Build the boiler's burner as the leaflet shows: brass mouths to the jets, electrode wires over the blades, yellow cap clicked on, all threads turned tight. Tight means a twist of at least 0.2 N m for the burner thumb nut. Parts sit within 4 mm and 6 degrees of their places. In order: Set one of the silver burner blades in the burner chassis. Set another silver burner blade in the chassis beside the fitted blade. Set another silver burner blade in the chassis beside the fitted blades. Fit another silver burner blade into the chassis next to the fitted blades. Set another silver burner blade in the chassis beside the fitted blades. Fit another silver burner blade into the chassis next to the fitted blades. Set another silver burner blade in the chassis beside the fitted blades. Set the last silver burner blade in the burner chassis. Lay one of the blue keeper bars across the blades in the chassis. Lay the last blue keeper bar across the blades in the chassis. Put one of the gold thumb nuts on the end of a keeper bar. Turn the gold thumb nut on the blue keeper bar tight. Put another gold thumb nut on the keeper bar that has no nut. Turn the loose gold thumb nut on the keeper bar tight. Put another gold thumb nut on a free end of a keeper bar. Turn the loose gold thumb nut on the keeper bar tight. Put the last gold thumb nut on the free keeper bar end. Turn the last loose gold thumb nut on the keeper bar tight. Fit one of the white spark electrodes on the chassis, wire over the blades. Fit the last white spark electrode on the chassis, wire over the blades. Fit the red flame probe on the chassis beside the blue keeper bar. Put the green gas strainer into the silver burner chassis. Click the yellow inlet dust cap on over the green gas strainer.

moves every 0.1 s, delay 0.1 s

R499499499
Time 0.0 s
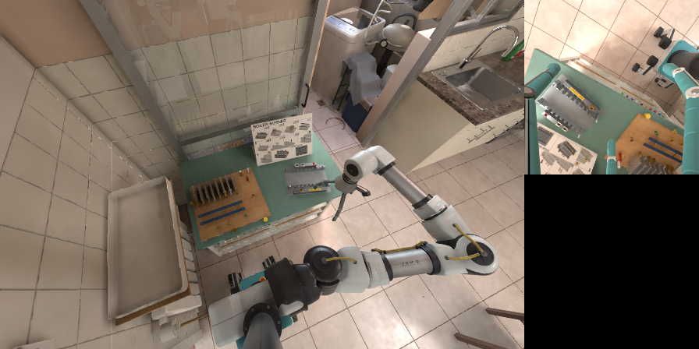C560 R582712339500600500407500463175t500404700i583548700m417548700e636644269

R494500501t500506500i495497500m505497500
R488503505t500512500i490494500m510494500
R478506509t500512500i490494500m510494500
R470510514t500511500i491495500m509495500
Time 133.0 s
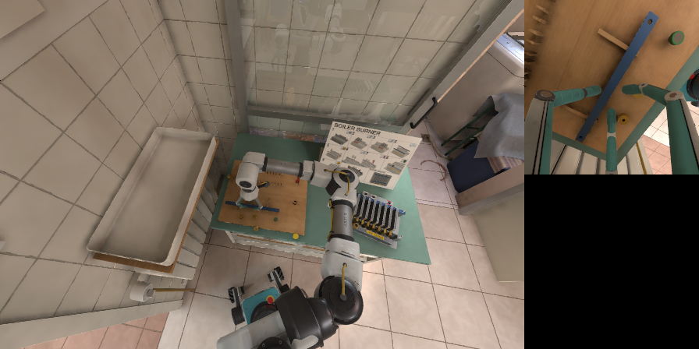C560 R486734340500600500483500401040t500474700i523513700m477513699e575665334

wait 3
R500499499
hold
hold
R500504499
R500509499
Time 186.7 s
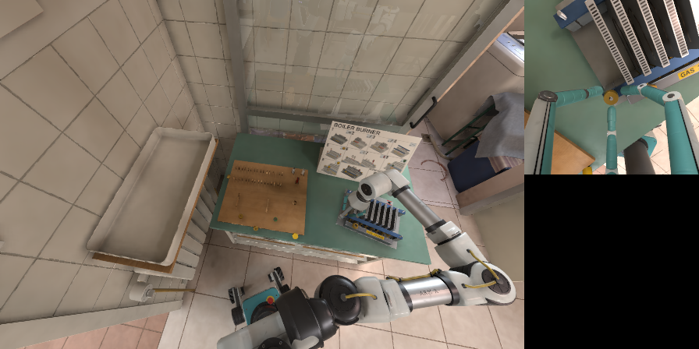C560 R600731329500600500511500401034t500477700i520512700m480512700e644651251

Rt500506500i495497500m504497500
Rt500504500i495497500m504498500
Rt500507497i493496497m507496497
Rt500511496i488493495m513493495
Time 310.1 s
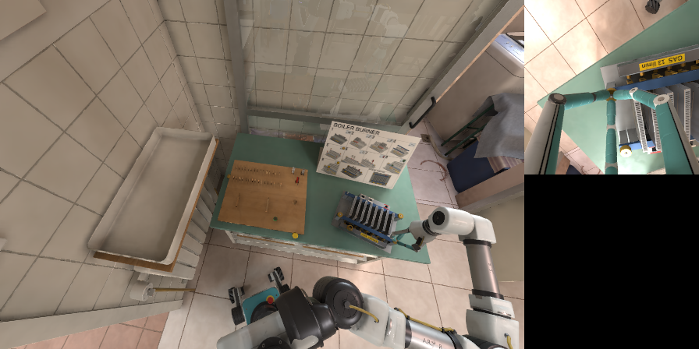C560 R651729297500600500476500597007t500490699i508505699m490505699e638664209

R499504500500518500500i499502501e500504501
hold
Ri501501501
hold
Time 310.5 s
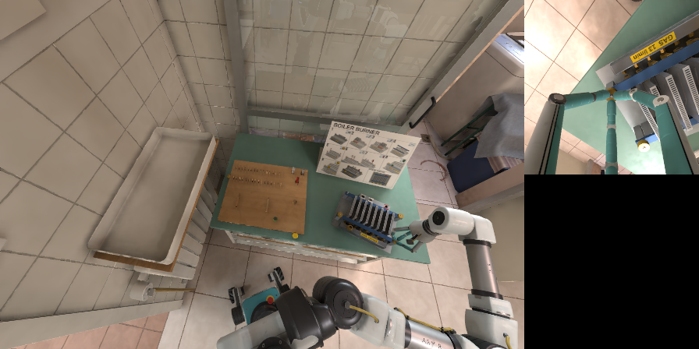C560 R651729297500600500498500600007t500490699i507506699m491505699e638664209

R499503500i502501501
R499500500
R499496500500498500500i503501501m501502501
R499496500500486500500t500499500
R499496499500471500500i502500500m500502500e501497502
R499498499500453500500t500501500m499499500e501497502
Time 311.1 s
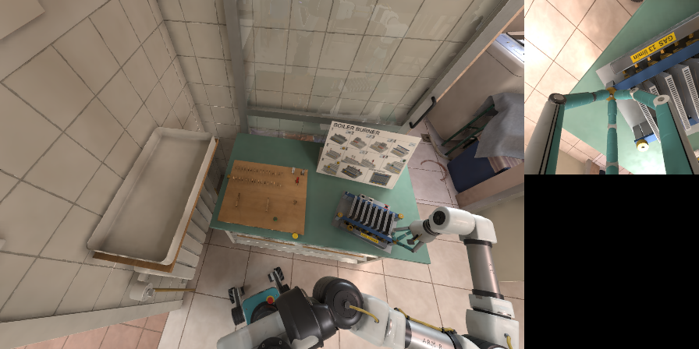C560 R651728297500600500494500600009t500489700i509506700m492507700e637664208

R499498499500440500500t500501500i500499499m499499499e501498502
R499499499500432500500
R499499499500429500500m500499500e501497502
R499499499500428500500
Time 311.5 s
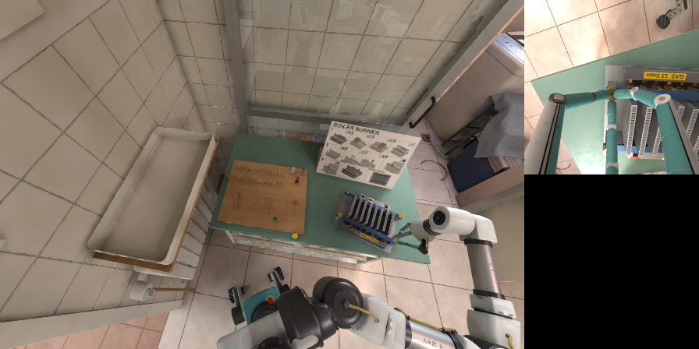C560 R651728297500600500428500569008t500490700i509505699m491506699e637662208

R498499500500428500500e501499503
R499499500500428500500
R499499500500428500500e501499503
R499499499500428500500e501499503
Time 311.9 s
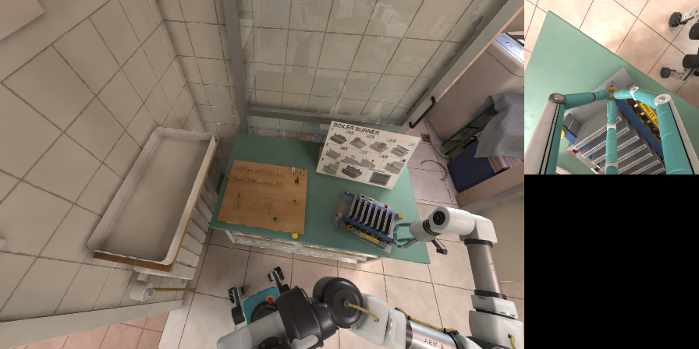C560 R651728297500600500400500502008t500490700i509505699m491505700e637661208

R499499499500428500500
R499499499500428500500e501498502
R499499499500428500500e501499503
R499499500500428500500
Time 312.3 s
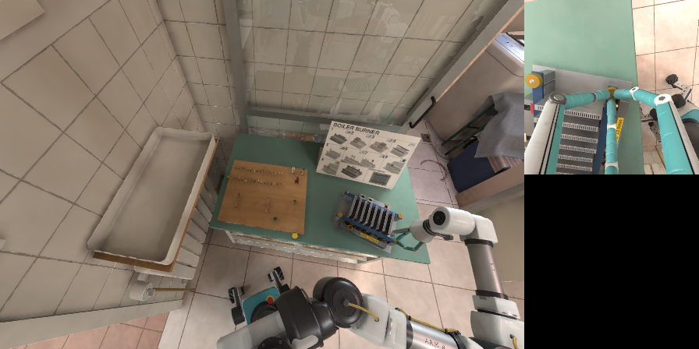C560 R651728297500600500433500425008t500490700i509505699m491505700e637660208

R499499500500428500500e501499503
R499498500500428500500
R499498499500428500500e501501503
R499499499500428500500
